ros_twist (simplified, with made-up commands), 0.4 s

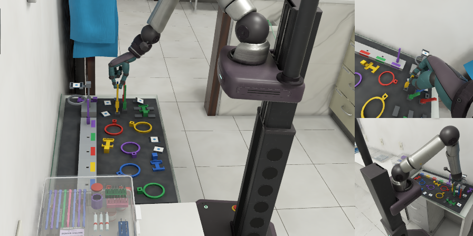R 522 -104 956, 2 31 -95, 100 7 4, 0, tips 15 37 125, 16 54 126, 7 44 67, -10 40 60, -22 40 54. Base. Camera 403 1453 1812, -7 -84 -54, -100 2 9

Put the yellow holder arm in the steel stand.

twist: {linear: {x: 0.041, y: 0.213, z: 0.022}, angular: {x: 0.00, y: 0.00, z: 0.00}}
gripper: {position: 0.000}
thumb: {thumb_x: 0.000, thumb_y: 0.000, thumb_z: 0.000}
index: {index_x: 0.000, index_y: 0.000, index_z: 0.000}
middle: {middle_x: 0.000, middle_y: 0.003, middle_z: -0.001}
ring: {ring_x: 0.000, ring_y: 0.002, ring_z: -0.004}
little: {little_x: 0.000, little_y: 0.000, little_z: 0.000}
cmd_vel: {linear: {x: 0.000, y: 0.000}, angular: {z: 0.000}}
